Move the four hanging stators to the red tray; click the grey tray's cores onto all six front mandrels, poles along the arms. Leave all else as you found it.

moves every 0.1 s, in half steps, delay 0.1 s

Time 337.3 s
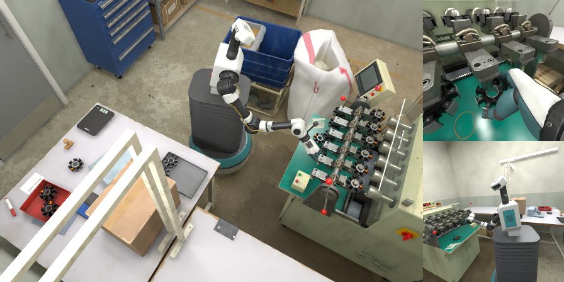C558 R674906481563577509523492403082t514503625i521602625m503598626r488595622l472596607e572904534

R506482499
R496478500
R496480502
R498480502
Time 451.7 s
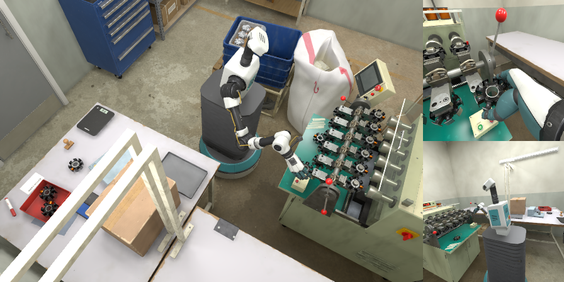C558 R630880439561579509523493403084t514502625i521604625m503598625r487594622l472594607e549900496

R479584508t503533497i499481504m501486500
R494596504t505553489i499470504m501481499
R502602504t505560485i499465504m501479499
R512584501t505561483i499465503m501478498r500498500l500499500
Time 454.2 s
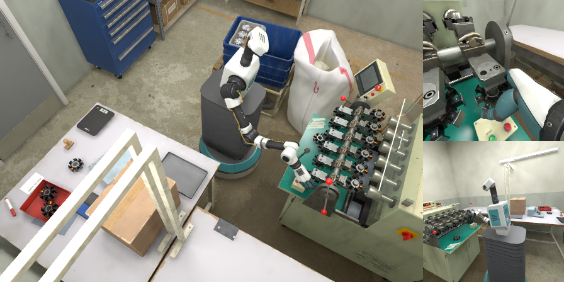C558 R650904435562578508521494402083t516502624i521602625m503597625r487592622l472593607e564903507

Rt501511500i500496501m501494500
Rt503527499i500489503m501489500
Rt504547492i499478503m501483499
Rt505562483i499468503m501479498
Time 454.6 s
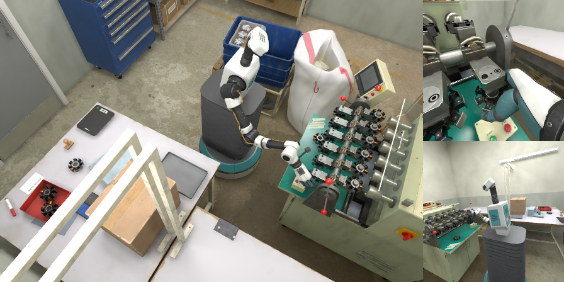C558 R650902435562578508521493403084t515500624i521602625m503596625r487592622l472593607e564903507

Rt505562483m501479498
R498496502t505562482
R498494502m501478498
R498484502
R498472502
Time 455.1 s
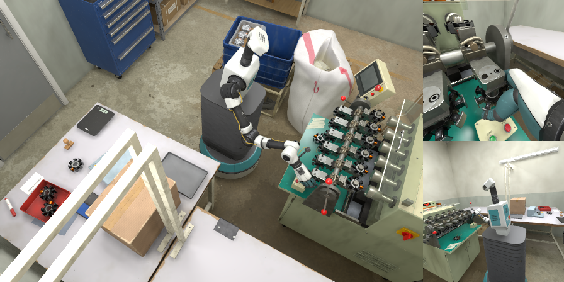C558 R650902435562578508521493402082t515502624i521600626m504596625r487592622l472593607e564903507

R498460502
R498454500
R498456500502500502500
R498460500502500506500
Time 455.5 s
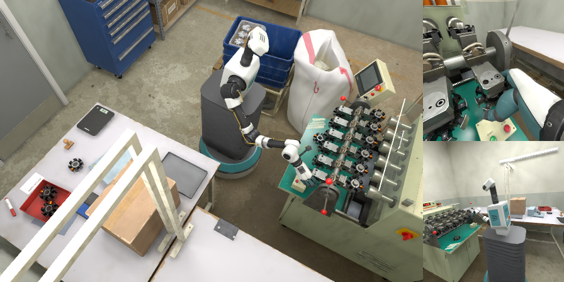C558 R650896435562578508521494402081t514502624i521599626m504597625r487592622l472593607e566900505

R500462500502502506500t506558484i499474502m501480498
R498458500502502504500t507550490i499479503m501482499r500494500
R496458500t506542494m501485499r501495500
Rt506533497i499485503m501487499r501497500
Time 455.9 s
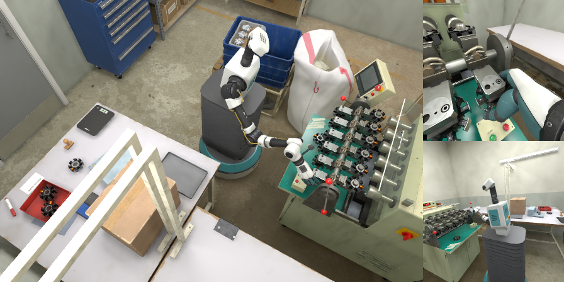C558 R650894435558581511521498402082t510502624i521600626m503598626r487592622l472593607e569898505

Rt506524499i500490502m501489499
Rt506514501i500494502m501492500r501499500
R496466500t506528499i500487502m501488499r501497500
Rt506549491i499477502m501483498r501494500
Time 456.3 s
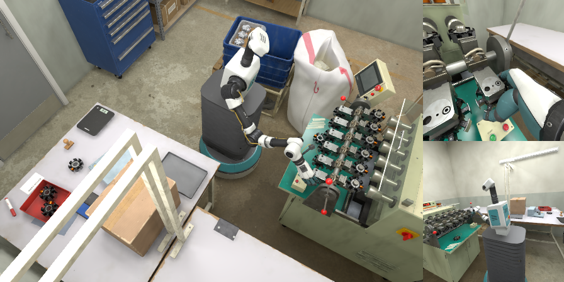C558 R650891435559580510520497402082t512501624i521598627m504597626r487593622l472593607e569897504

Rt506561483i499471501m501478498r501492500
R500498500498498498500t506561483
R498506500496498494500r501492500
R498510502495500492500r501491500
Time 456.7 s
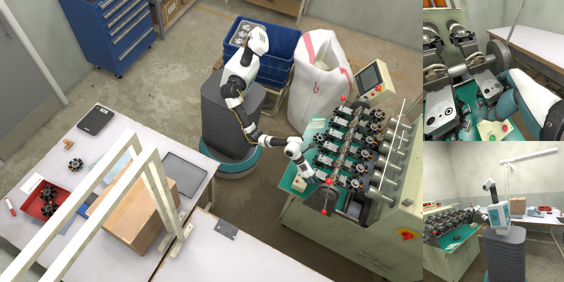C558 R650890435560580509521496402080t513502624i521596627m503597625r487592622l472593607e568898504

R500510500
Rt502557485i500473501m501479498r501492500
Rt500549490i500479502m501482499r501493500
Rt498541494i500484502m501484499r501495500
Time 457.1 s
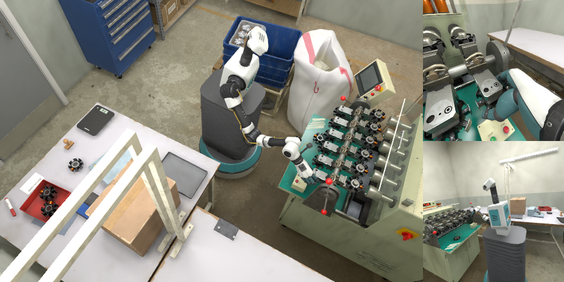C558 R650891435562578508520494402080t514502624i521597627m503597626r487592621l472593607e567899504

Rt496533496i500489501m502487499r501496500
Rt495524499i500495501m502490500r501497500
Rt495526498i501494501m502489499
Rt497545493i500484502m501484499r501496500
Rt498542494i500483502m501486499
R502504502t499515500i500495501m500496500r500499500
R502500502t500499500i500502500m500501500r500501500l500501500
Rt500497500i500504499m500504500r500504500l501501500
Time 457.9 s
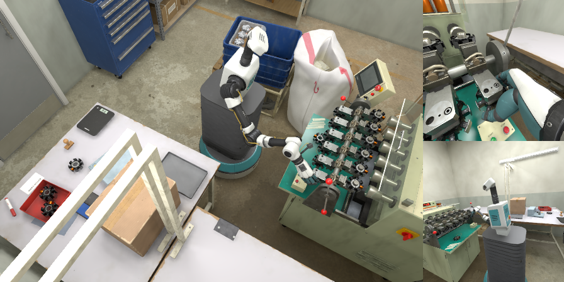C558 R650890435562578508520494402083t514500624i521597627m504597625r487592621l472594607e568898504

R500500504t500495500i500505499m500506500r500506500l500503499
Rt501487498i500505498m500509500r500510500l500511494
Rt502489498i500507498m500505500r500508500l500509495
R498498504t501494499r500507500l500507496
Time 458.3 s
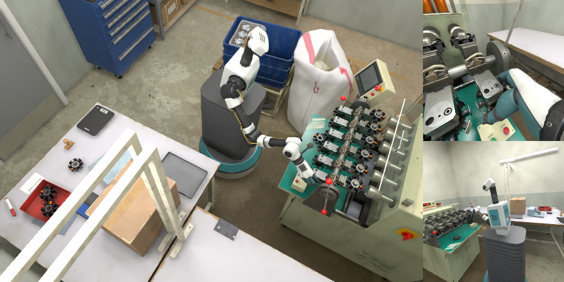C558 R650891435562578508520494402096t514487623i521601626m504606626r487602621l473601604e568899504

Rt501501501
hold
Rl499502499
hold
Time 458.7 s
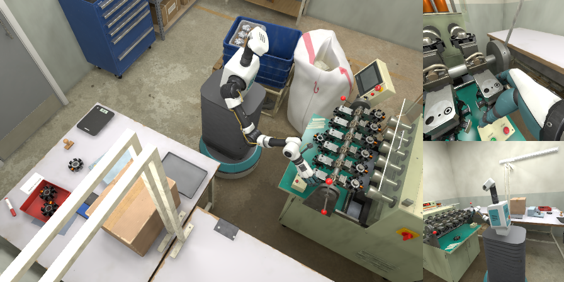C558 R650891435562578508521494402096t515488623i521605624m504605625r487606621l473602603e568899504

R498498502
R492510503500506500500
R484524501500514500500
R476536504500520500500
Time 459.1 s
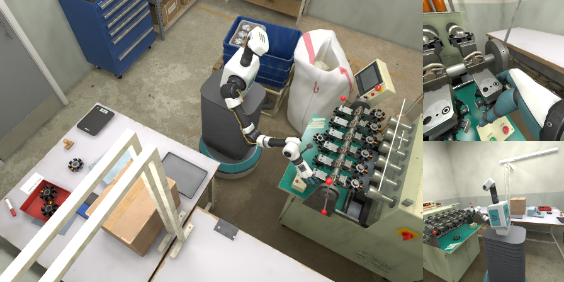C558 R648894434562578506516494402096t515489623i521605624m504605625r487606621l472604603e567901506

R468536505498520500500
R453528512
R437514517
R426502522500498500500
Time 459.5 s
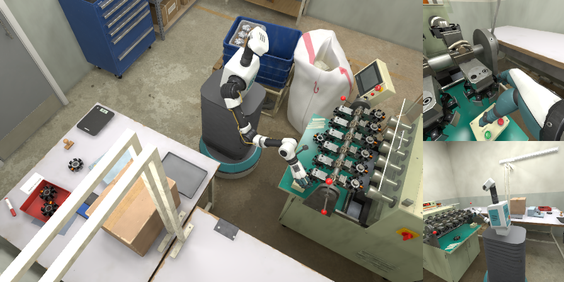C558 R640900436562578499507493401096t515489623i521605624m504605625r487606621l472604603e558907509

R424500524500496500500
R438498523500494500500
R455498518
R477496510
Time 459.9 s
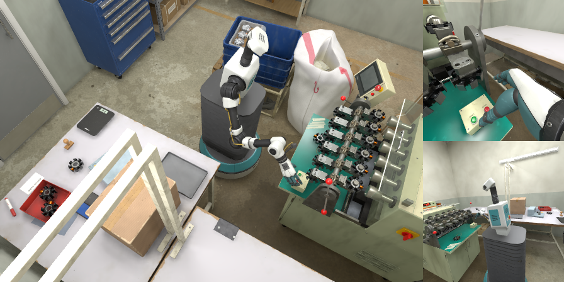C558 R627900440562578501510493401096t515489623i521605624m504605625r487606621l472604603e543910507

hold
hold
hold
R489492513500504500500
R474488526500508500500
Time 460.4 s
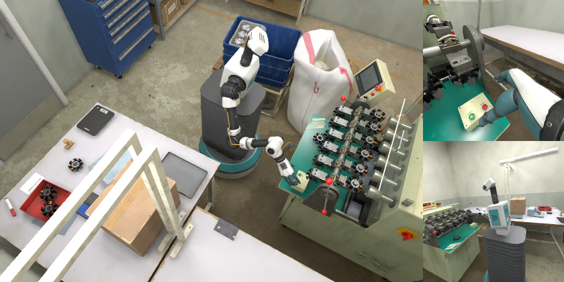C558 R626900440562578501510494401096t515489623i521605624m504605625r487606621l472604603e541910507

R458482544500514500500
R446476553500518500500
R441474559500522500500
R443474559500520500500
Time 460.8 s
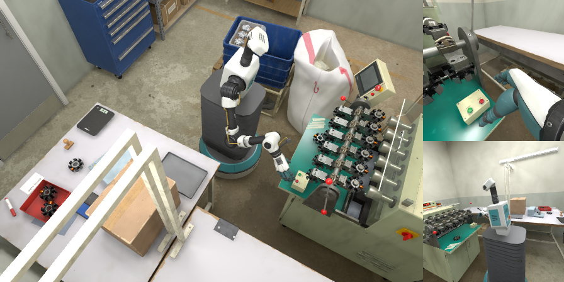C558 R617897448562578495500493400096t515489623i521605624m504605625r487606621l472604603e536914512

R454480548500516500500
R467484535500512500500
R484492519
hold
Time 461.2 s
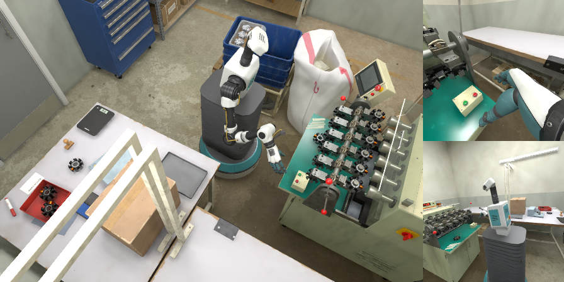C558 R609894456562578488489493401096t515489623i521605624m504605625r487606621l472604603e535917518

hold
hold
hold
hold
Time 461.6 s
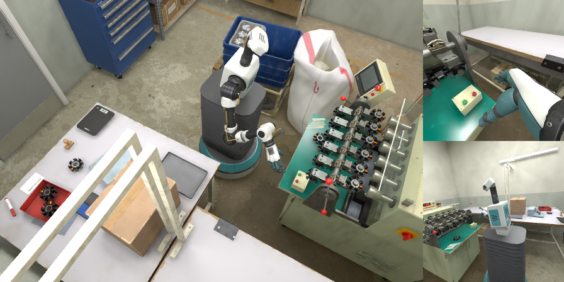C558 R608894456561578488489494401096t515489623i521605624m504605625r487606621l472604603e536917518

hold
hold
hold
hold
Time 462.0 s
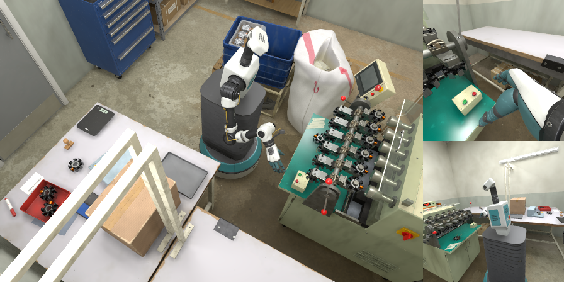C558 R608894456561578488489494401096t515489623i521605624m504605625r487606621l472604603e536917518

done
